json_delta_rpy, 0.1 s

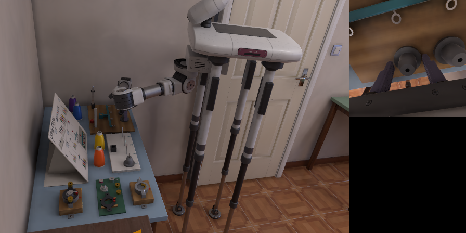R 562 -150 39, 0 0 -100, 25 -97 -1, 56. Base. Camera 409 1511 998, -8 -87 -49, -99 3 11

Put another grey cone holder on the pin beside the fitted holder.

{"arm": {"grip": 0.15}}
